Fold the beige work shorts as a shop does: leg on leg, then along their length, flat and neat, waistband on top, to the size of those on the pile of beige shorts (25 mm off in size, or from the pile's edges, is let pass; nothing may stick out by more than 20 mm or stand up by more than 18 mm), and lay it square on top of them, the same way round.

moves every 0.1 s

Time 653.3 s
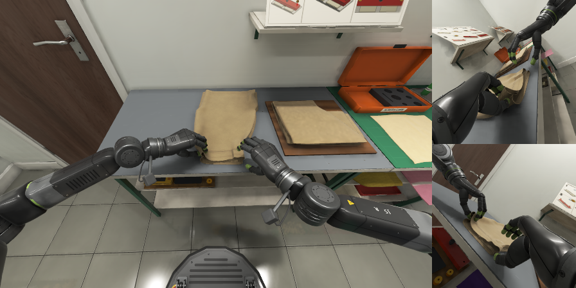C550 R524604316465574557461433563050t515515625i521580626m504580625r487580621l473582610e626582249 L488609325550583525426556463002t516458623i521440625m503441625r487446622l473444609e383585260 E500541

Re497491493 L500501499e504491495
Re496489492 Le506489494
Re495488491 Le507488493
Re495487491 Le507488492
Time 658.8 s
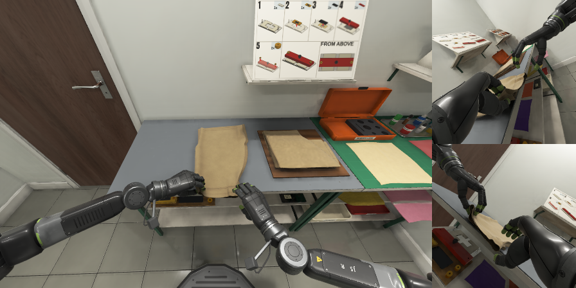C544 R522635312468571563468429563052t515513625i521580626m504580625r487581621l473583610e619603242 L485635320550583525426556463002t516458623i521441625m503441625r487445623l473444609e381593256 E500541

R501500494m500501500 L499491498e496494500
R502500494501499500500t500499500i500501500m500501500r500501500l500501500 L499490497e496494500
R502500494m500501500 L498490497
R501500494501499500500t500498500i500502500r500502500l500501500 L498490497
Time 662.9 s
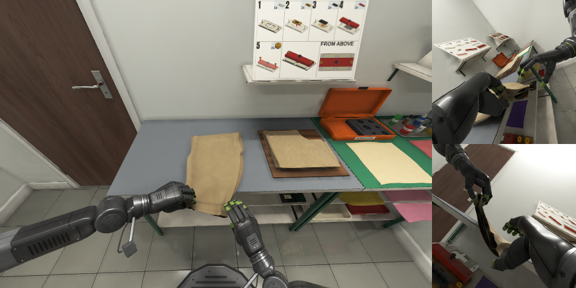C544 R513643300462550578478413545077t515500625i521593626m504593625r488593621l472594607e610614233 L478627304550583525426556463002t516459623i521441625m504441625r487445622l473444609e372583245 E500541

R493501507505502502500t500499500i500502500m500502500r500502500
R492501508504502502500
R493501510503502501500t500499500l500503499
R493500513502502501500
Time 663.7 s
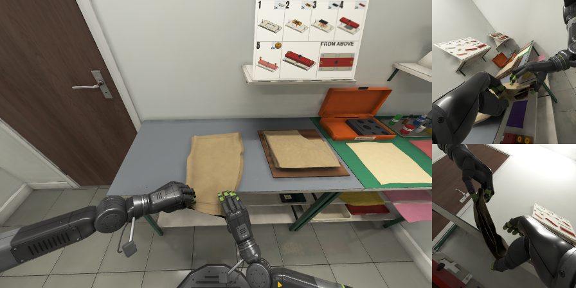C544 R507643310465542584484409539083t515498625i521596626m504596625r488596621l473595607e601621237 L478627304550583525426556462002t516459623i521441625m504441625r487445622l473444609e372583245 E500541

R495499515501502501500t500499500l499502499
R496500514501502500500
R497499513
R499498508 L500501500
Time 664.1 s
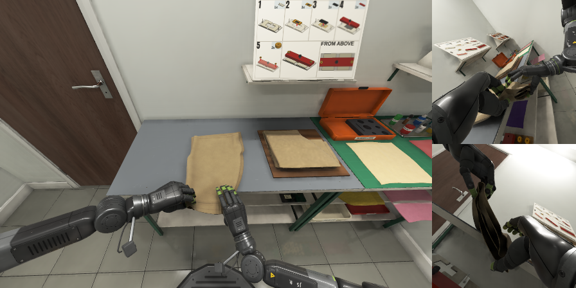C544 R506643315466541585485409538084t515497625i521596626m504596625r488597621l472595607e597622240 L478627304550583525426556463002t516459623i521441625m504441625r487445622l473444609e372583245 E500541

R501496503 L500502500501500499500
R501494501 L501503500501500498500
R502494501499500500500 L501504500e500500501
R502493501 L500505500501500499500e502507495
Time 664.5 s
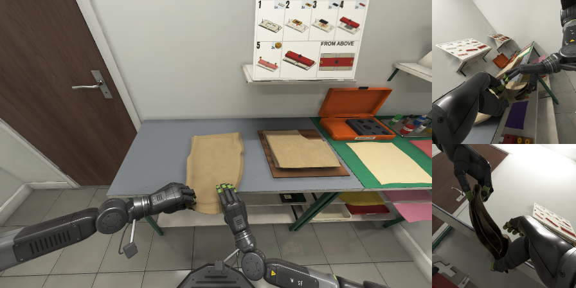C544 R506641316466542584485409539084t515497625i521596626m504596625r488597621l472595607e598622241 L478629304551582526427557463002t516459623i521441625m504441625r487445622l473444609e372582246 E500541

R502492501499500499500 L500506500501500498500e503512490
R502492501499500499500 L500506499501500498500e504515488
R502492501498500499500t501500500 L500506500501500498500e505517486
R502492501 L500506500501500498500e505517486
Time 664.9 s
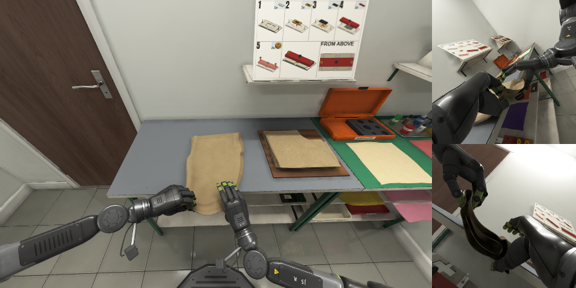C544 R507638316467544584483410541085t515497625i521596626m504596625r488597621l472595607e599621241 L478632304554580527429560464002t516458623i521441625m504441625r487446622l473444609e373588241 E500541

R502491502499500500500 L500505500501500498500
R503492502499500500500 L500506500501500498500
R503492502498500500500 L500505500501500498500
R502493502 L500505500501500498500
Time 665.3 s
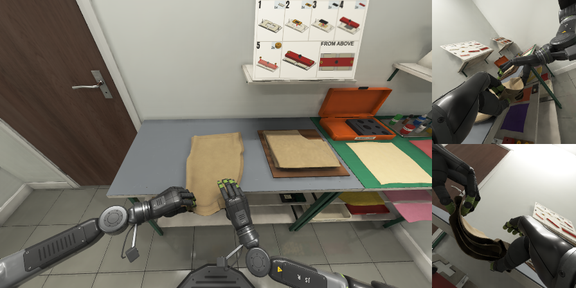C544 R508635317467546583483411542085t516497624i521596626m504596625r488597621l472595607e601620240 L478634304556578528430563465002t516458623i521441625m504441625r487446622l473444609e376594236 E500541

R501494501499500499500 L500504500
R501494501t499500500 L500504501501500499500
R502495501499500500500 L500503500
L500502500
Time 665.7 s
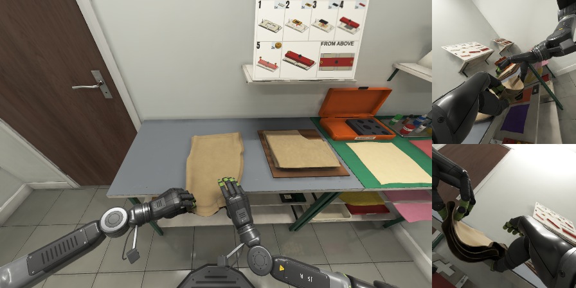C544 R508633317467547582483412543085t515496624i521596626m504596625r488597621l472595607e601620241 L478635304557577529431564466002t516458623i521441625m504441625r487446622l473444609e378598233 E500541

hold
Rl500502499
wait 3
L501500501
R501500502
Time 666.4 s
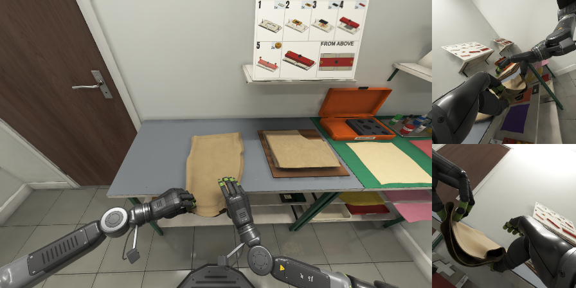C544 R508633317467547582483412543085t515496624i521596626m504596625r488597621l473595607e602620241 L478636304557577529431564466002t516458623i521441625m504441625r487446622l473444609e378598233 E500541

L502500502
hold
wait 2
R501500500t500503500i500498500m500498500r500498500l499501500 L500499500
R501501499t500504501i499499500m500499500r500495500l500498501
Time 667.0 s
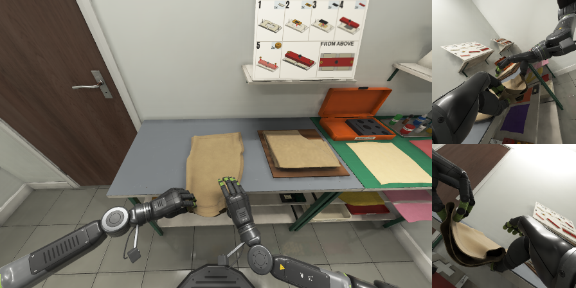C544 R508633317467547582483412543084t515497624i521596626m504596625r488596621l473595607e602620241 L478636304557577529431564466002t516458623i521441625m504441625r487446622l473444609e378598233 E500541

R501502499t500510501i499496500m500497500r500495500l500497501
R501502499t500503500i500497500m500495500r500496500
R501502500i500497500m500495500
R501502500500499500500t500500499i500497500m500495500r500496500l500498501
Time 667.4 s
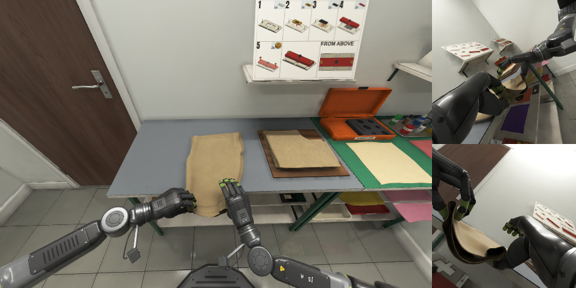C544 R508634317467547582483412543074t515502625i521592626m504591625r488591621l473592608e602620240 L478636304557577529431564466002t516458623i521441625m504441625r487446622l473444609e378598233 E500541

R501502500t500502499i500497499m500496500
R501502499t500504500i500497500m500495500r500495500l500495501
R501502499t500505500i500496500
R501503499500499500500t500505500m500499500r500495500l500495500
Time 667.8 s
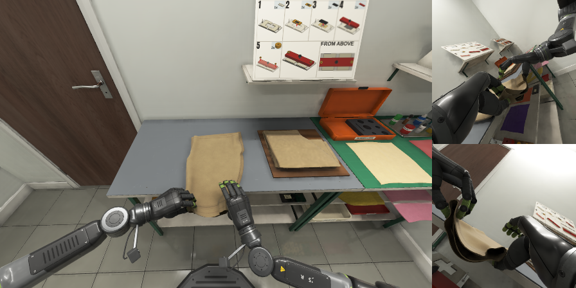C544 R509635316466547582482411543067t515505624i521588625m504586625r488586621l473587609e602619240 L478636304557577529431564466002t516458623i521441625m504441625r487446622l473444609e378598233 E500541

Rt500511500i500494500m500498500
R501502500t500503500i500497500m500495500r500496500l500497500
R501502500t500504500i500495500
R501502499t500503500i500498500m500499500r500496500l500496500
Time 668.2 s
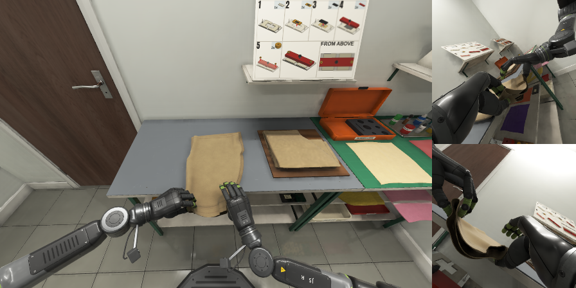C544 R509636316466546582482411543056t515512624i521583626m504582625r488582621l473584609e602619240 L478636304557577529431564466002t516458623i521441625m504441625r487446622l473444609e378598233 E500541

R501502499500499500500t501511499i500495500m500499500r500496500
R501502499t500503500m500495500r500496500l500496500
R501502500t500503500i500495500m500495500r500497500
R501502500t499502500i500495500m500495500r500496500l500496500
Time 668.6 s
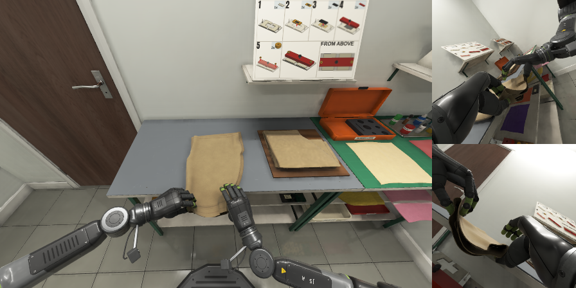C544 R509637316465546581481411543045t515517624i521578626m504578625r488577621l473579609e603619240 L478636304557577529431564466002t516458623i521441625m504441625r487446622l473444609e378598233 E500541

R501502500t499500500i500499500m500499500r500496500l500495500
R501502499499499500500t500506500i500497500m500498500r500495500l500495500
R501502499t500501500i500497500m500498500r500499500l500498500
R501502500500499500500t500504500i500494500m500495500r500496500l500496500
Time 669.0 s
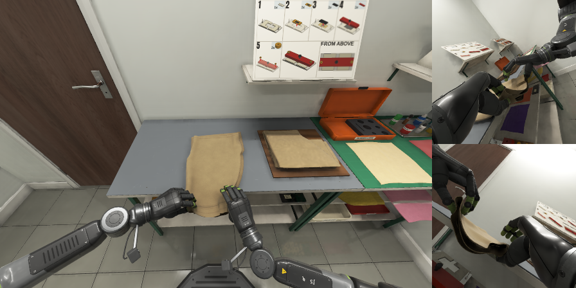C544 R509638315464547581481412543039t515521624i521574626m504575625r488572621l473574609e603619240 L478636304557577529431564466002t516458623i521441625m504441625r487446622l473444609e378598233 E500541

R500502500t500504500i500494500m500495500
R501502500i500494500m500495500r500496500l500495500
R501502499t500504500m500495500r500496500
R501502499500499500500t500504500i500495500m500495500r500496500l500496500
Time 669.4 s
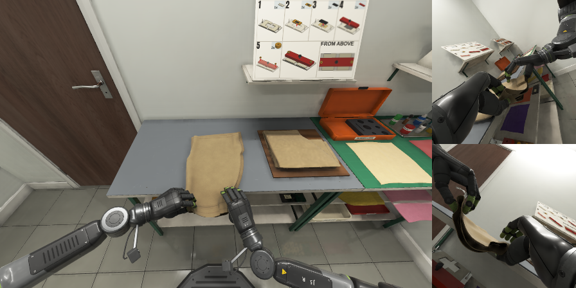C544 R509639315464547581481412543029t515524624i521567626m504569625r488568621l473569609e603619240 L478636304557577529431564466002t516458623i521441625m504441625r487446622l473444609e378598233 E500541

R501502500t500504500m500495500r500496500
R501502500t500505500i500495500m500495500r500496500l500496500
Rt500505500m500496500r500496500l500497500
R501502499t500505500i500496500m500495500r500496500l500495500
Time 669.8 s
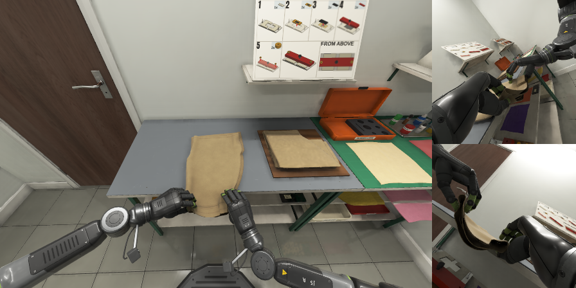C544 R509640314463547581480411542018t515529625i521562626m504563625r488563621l473565609e604618240 L478636304557577529431564466002t516458623i521441625m504441625r487446622l473444609e378598233 E500541

R501502499500499500500t500505500r500497500
R501502499t500505499i500496499m500499500r500494500l500494500
R501502500t501513496i500492498m500497499r500493500l500494500
R501502500t502519493i500489496m500495498l500494500
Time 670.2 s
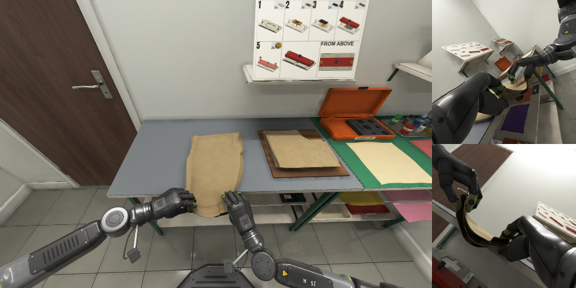C544 R510641314463546580480411542007t515536624i521557625m504559625r488557622l472558609e604618240 L478636304557577529431564466002t516458623i521441625m504441625r487446622l473444609e378598233 E500541

R501502500500499500500i500491497r500496500
R501502499t501514495i499491497m500496498
Ri499491497
Rm500496499r500499500l500499500
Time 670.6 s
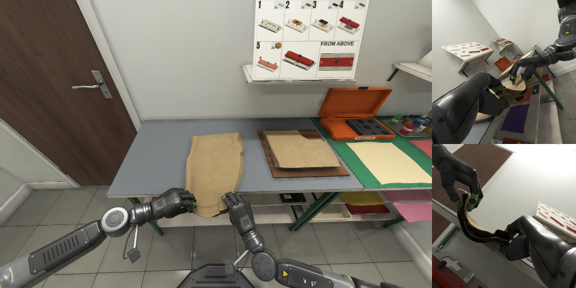C544 R510642314462546580480411542002t516540623i521556625m504557625r488553622l472554609e604618240 L478636304557577529431564466002t516458623i521441625m504441625r487446622l473444609e378598233 E500541

Rt501514494i500490496m500495498r500498500
Rt501515494l500499500
Ri499489496m501495498l500499500
hold
R502500501
R503499501i500489496
R505498501
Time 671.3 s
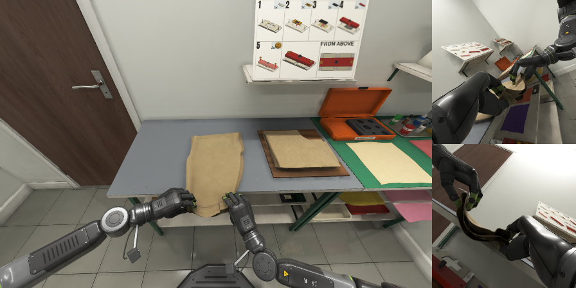C544 R511642314462546580480411542002t516539623i521556625m504557625r488552622l472553609e605618240 L478636304557577529431564466002t516458623i521441625m504441625r487446622l473444609e378598233 E500541

R506498500r500499500
R506498500m500495498
R506498500
R506498501
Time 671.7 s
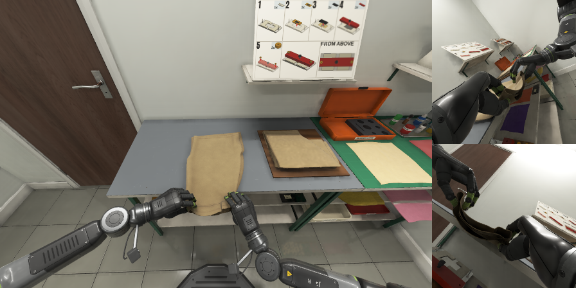C544 R513641314462546580480411542002t516539623i521556625m504557625r488552622l472553609e606616240 L478636304557577529431564466002t516458623i521441625m504441625r487446622l473444609e378598233 E500541

R507498501l500499500
R506498501
R505498500
hold
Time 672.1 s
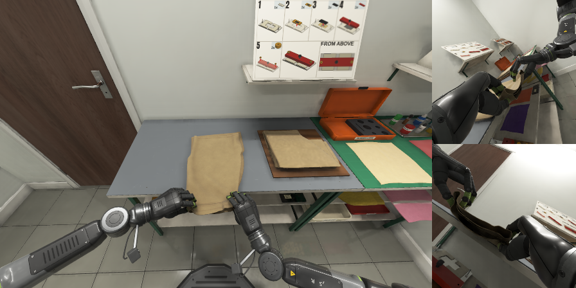C544 R515640314462546580480411542002t516539623i521556625m504557625r488552622l472552609e608615239 L478636304557577529431564466002t516458623i521441625m504441625r487446622l473444609e378598233 E500541

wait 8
L502497501500499499500
L503495502501499498500t500494498i499506498m500503499r500498500l499498500
L503496502501499498500t499505501i500499500m500498500r500493500l499493500
Rt501516494 L501499501501498498500t499508502l500493500
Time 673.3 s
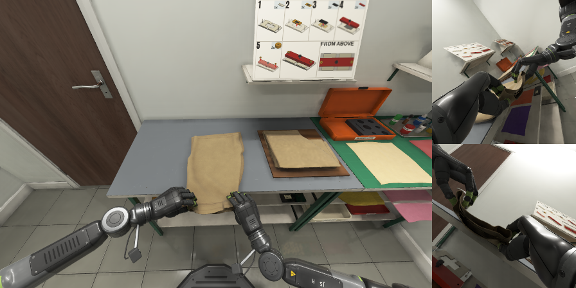C544 R515640314462546580480411542002t516539623i521556625m504556625r488552622l472552609e608615239 L479634305558575530433566466004t516460623i521440625m504441625r487444622l472442609e379599232 E500541

L499501501t499515501i500492500m500492500r500489500l500491500
L499501501501498499500t499509501i500498500m500498500r500497500l500497500
L499501501501498498500t499508500i500494500m500494500r500494499l500494500
Rr500499499 Lt500501500i500499500m500499500r500498499l500497500
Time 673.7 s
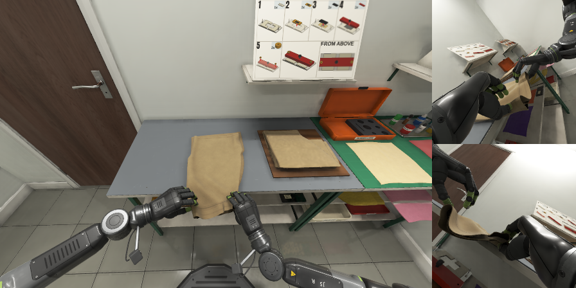C544 R515640314462546580480411542001t516540623i521556625m504557625r488552622l472552609e608615239 L479635305559574533435568465021t515472625i521436625m504436625r487436622l472434609e380602229 E500541

L499501501501499498500t500506500i500493500m500493500r500492500l500492500
L500501501501498498500t500501500i500498500m500498500r500498500l500498500
Rr500499500 L500501501t500506500i500494500m500493500r500494500l500494500
L500501501501498499500t500502500i500499500m500498500r500499500l500498500
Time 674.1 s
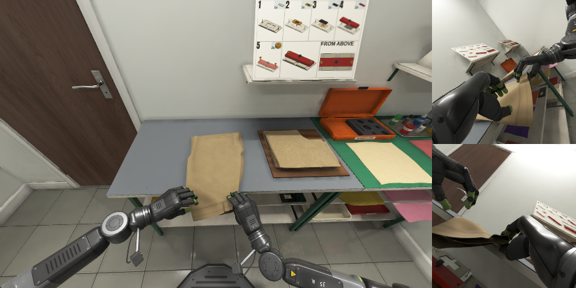C544 R515640314462546580480411542001t516540623i521556625m504557625r488551621l472552609e608615239 L478635305560572535438570464030t515476624i521431625m504430625r487430621l472428609e382604226 E500541

L500501502501498498500t500506500i500494500m500494500r500494500l500494500
L501502501501498498500t500502500i500498500m500499500r500498500l500498500
L501501501501498498500t500506500i500494500m500495500r500494500l500495500
L501502501501497498500t500502500i500498500m500499500r500499500l500499500
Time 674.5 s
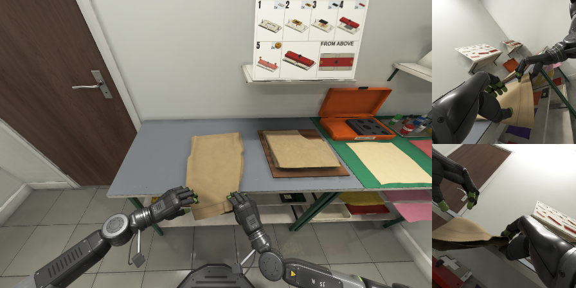C544 R515640314462546580480411542001t516540623i521556625m504557625r488551622l472552609e608615239 L478636306561570538441572463040t515480624i521426626m504426625r487425621l472423609e385607223 E500541

L501502501502496498500t500505500i500495500m500495500r500495500l501495500
L501502501503494498500t500502500i500499500m500498500r500499500l501498500
L501502501503493497500t500505500i500496500m500495500r500495500l500495500
L501503501502493497500t500502500i500498500m500498500r500498500l500499500
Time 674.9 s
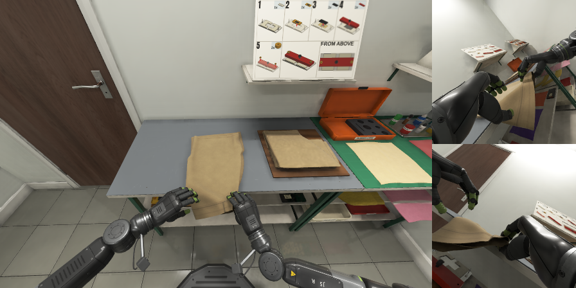C544 R515640314462546580480411542001t516540623i521556625m504557625r488551622l472552609e608615239 L479637306560566545446575462048t514485624i521422626m504421625r487421621l473419609e390612216 E500541

L500503501502493497500t501504500i500495500m500496500r500495500l500496500
L500503502503493497500t501502500i500498500m500499500r500498500l500498500
L500504501503493497500t500504500i500496500m500496500r500496500l500496500
L500504501502493498500t500502500i500498500m500498500r500498500l500498500
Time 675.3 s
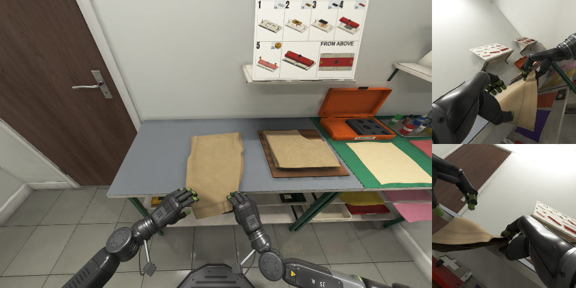C544 R515640314462546580480411542001t516540623i521556625m504557625r488551622l472552609e608615239 L478638307558562553453579460055t515488624i521418626m504418625r487417621l472415609e399617208 E500541

L500503502502493498500t500504500i500497500m500496500r500497500l500498500
L500502502503492497500t500502500m500498500l500498500
L501502502503492497500t500503500i500498500m500497500r501498500e528509481
L500502501503493497500i500498500r501498500l500498500
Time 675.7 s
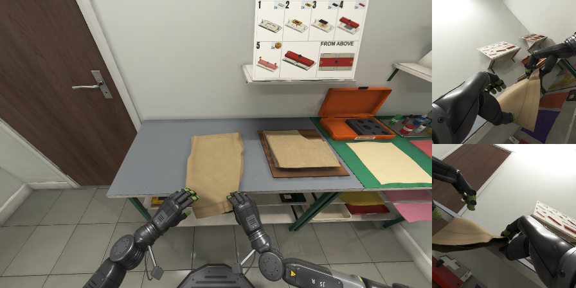C544 R515640314462546580480411542001t516540623i521556625m504557625r488551622l472552609e608615239 L478639307555558561461582458061t515491625i521415626m504415625r487414622l472412609e409621200 E500541

L499502502502493497500r500498500
R500500501 L499502501502493497500
L500500502502493498500
L501500501502493498500
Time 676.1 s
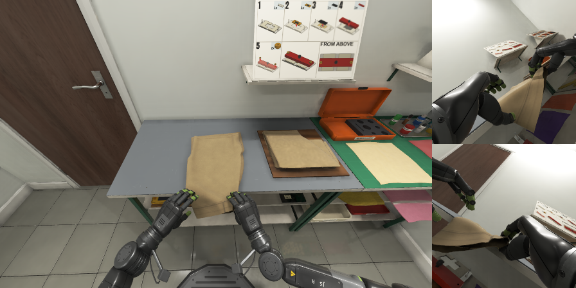C544 R515640314462546580480411542001t516540623i521556625m504557625r488551622l472552609e608615240 L478640308551554568468584457064t515493625i521414626m504413625r487413621l472411609e420624195 E500541

L501500502502493499500
L501500502501494499500
L501499503501494499500
L501498504501494499500
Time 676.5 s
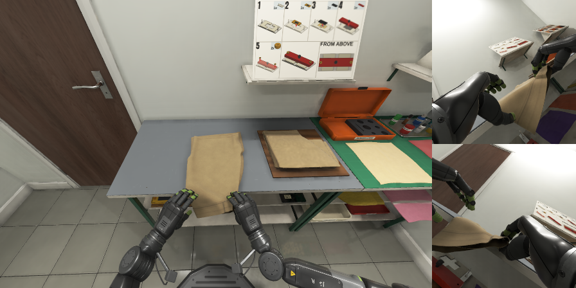C544 R515640314462546580480411542001t516540623i521556625m504557625r488551622l472552609e608615240 L478639309545551573473586456064t515493625i521414626m504413625r487413621l472411609e429625191 E500541

L502497504501494499500
L502497504501494500500
L503497504502494500500
L503497504502494499500
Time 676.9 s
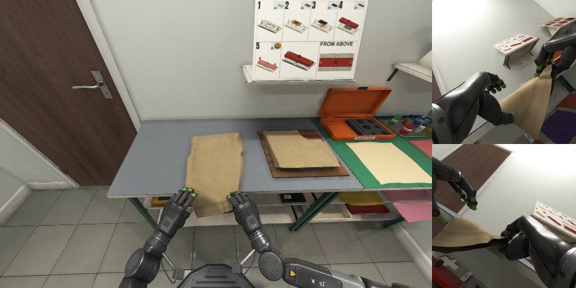C544 R515640314462546580480411542001t516540623i521556625m504557625r488551622l472552609e608615240 L479638310539550578477587456064t515493625i521414626m504413625r487413621l472411609e438625189 E500541

L503496504501494499500
L503496505501494499500
L503495505501494499500e518499498
L503495505501494499500e515499498
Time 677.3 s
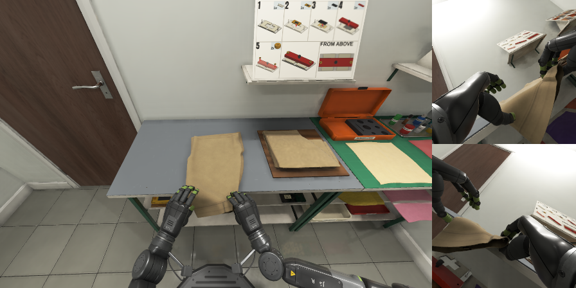C544 R515640314462546580480411542001t516540623i521556625m504557625r488551622l472552609e608615240 L479637312533548582482588456064t515493625i521414626m504413625r487413621l472411609e446625188 E500541

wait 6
L499500501
hold
hold
hold
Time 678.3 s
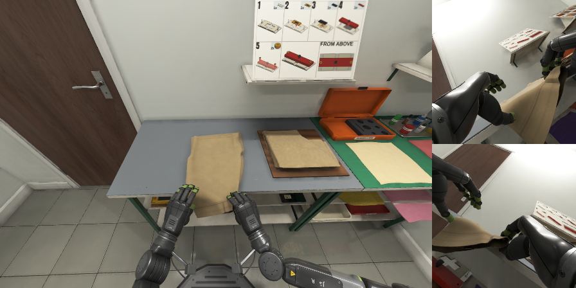C544 R515640314462546580480411542001t516540623i521556625m504557625r488551622l472552609e608615240 L480636313531547583484588456064t515493625i521414626m504413625r487413621l472411609e448625188 E500541

L496499500501501500500t500503500i500497500m500498500r500498500l500498499
L492498499501503500500m500497500r500497500
L490498498501504499500t500504500i500496500m500496500r500496500l500496499
L490498497501505499500
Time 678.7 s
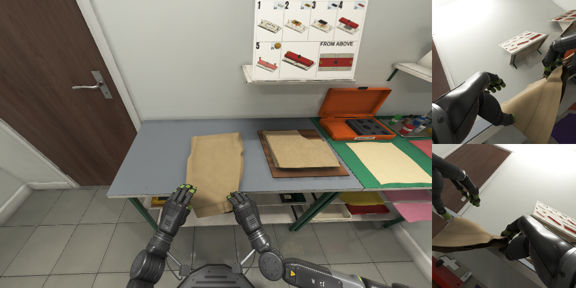C544 R515640314462546580480411542001t516540623i521556625m504557625r488551622l472552609e608615240 L477635312534546582482589458071t515496625i521410626m504410625r487409622l473411609e444625188 E500541

L490499497501504499500t500504500i500496500m500496500r500497500l500494498
L490499498501504500500r500497500
L491500498501504500500t500504500i500496500m500496500r500496500l500495498
L492501499501504499500t500503500m500497500
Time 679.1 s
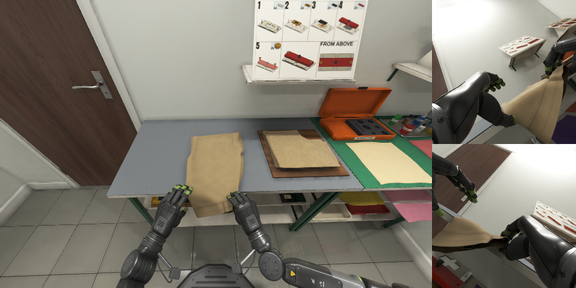C544 R515640314462546580480411542001t516540623i521556625m504557625r488551622l472552609e608615240 L474635310539544581480590460079t515500625i521406626m504406625r487405622l473405607e439625188 E500541

L493501499501504499500t500504500i500497500m500497500r500497500l500497499
L494501500501504499500t500503500i500497500m500497500r500497500l500498499
L495502500501504500500t500503500i500497500m500497500r500497500l500498499
L497502500501504500500t500503500i500497500m500497500r500497500l499497498
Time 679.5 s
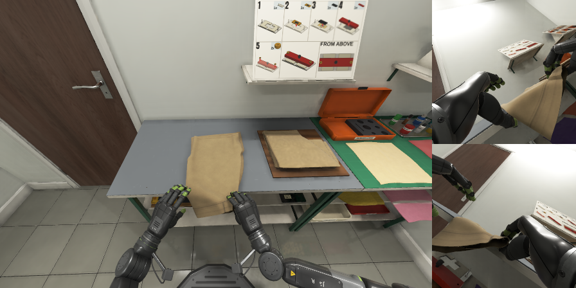C544 R515640314462546580480411542001t516540623i521556625m504557625r488551622l472552609e608615240 L472636310544543579479590463087t515504625i521402626m504402625r487402622l473403606e435625189 E500541

L497503501501505499500m500497500
L498504501502506498500t500503500i500497500m500497500r500497500l499496498
L497508501502506498500
L498509502502506498500t500503500i500498500m500497500r500497500l500494497
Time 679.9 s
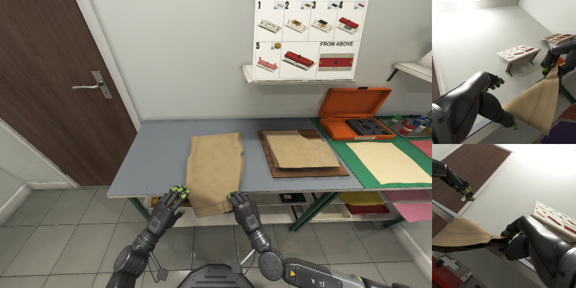C544 R515640314462546580480411542001t516540623i521556625m504557625r488551622l472552609e608615240 L471638310551540576478592467094t515508624i521398625m504399625r487399622l472402605e432626192 E500541

L498511502502506498500e491504512
L498512502502506499500t500502499i500498499m500497500r500497500l500496498e491504512
L498513503502506499500
L498513503502506498500t500502500i500496499m500497500r501497500l500498499
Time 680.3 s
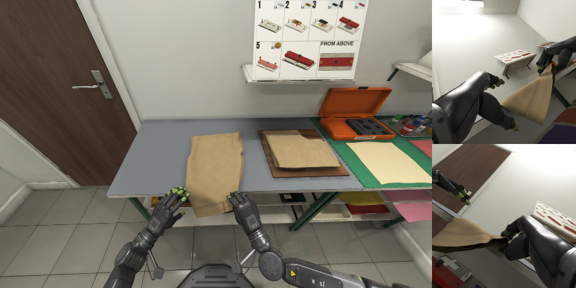C544 R515640314462546580480411542001t516540623i521556625m504557625r488551622l472552609e608615240 L471642310558536573478593472096t515510623i521400626m504396626r487395622l472397603e430627197 E500541

L498513503501506498500
L498512503501506499500m500499500r500499500
L499510503502507499500t500501500i500497499m500499500r500499500
L499508503502506498500
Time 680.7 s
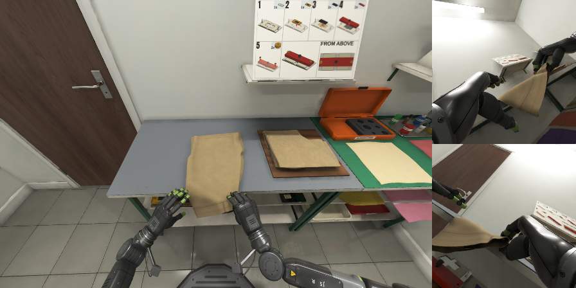C544 R515640314462546580480411542001t516540623i521556625m504557625r488551622l472552609e608615239 L470647311565533569477595477096t515512623i521396625m504394626r488393622l472396602e428629202 E500541

L499506503501505498500
L500503504501504499500
L504501505
L508500506
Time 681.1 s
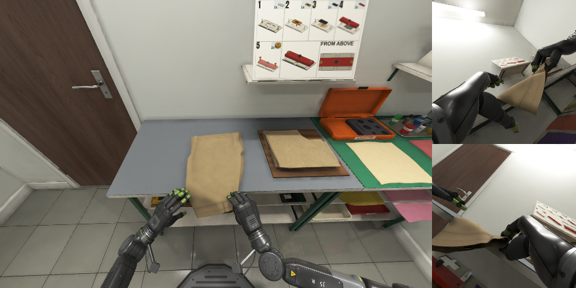C544 R515640314462546580480411542001t516540623i521556625m504557625r488551622l472552609e608615239 L471648312569531566478595479096t515512623i521395624m504394626r488393622l472396602e427630207 E500541

L513501507
L516501507
L518500508e506502507
L519500508
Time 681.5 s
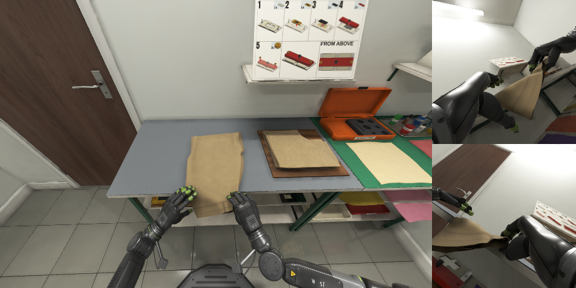C544 R515640314462546580480411542001t516540623i521556625m504557625r488551622l472552609e608615240 L478648315569531566478595479096t515512623i521395624m504394626r488393622l472396602e430631209 E500541

L519500508
L518500507
L515499506
L512500505
